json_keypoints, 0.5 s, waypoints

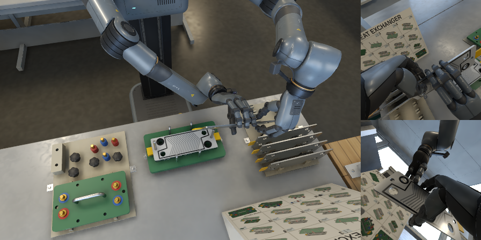R 660 166 201, 95 -3 -30, 30 15 94, 85, tips 17 -3 124, 28 100 125, 6 96 125, -17 98 121. L 673 215 235, -39 -25 -89, -92 14 36, 16, tips 16 -31 123, 25 -64 125, 6 -63 124, -13 -41 63. Base. Camera 942 -108 803, -50 14 -86, 24 97 2
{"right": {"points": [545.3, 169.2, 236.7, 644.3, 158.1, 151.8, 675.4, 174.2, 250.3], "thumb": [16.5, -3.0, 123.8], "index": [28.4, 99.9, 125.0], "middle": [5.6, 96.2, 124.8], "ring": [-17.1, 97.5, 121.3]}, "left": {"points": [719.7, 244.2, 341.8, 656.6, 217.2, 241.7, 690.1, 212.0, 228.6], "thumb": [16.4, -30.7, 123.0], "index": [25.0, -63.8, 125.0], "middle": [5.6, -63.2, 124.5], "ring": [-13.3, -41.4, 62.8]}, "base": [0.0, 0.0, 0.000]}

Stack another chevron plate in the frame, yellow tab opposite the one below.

{"right": {"points": [545.9, 169.3, 237.3, 647.2, 159.5, 159.6, 673.7, 173.2, 243.6], "thumb": [16.8, 12.3, 125.8], "index": [27.6, 90.9, 126.8], "middle": [5.6, 90.3, 124.8], "ring": [-17.2, 94.1, 121.8]}, "left": {"points": [727.0, 252.7, 356.8, 663.7, 225.7, 256.8, 697.5, 220.5, 243.5], "thumb": [16.5, -29.9, 123.3], "index": [24.6, -63.6, 125.0], "middle": [5.6, -63.0, 124.6], "ring": [-13.3, -40.4, 66.8]}, "base": [0.1, 0.0, 0.001]}
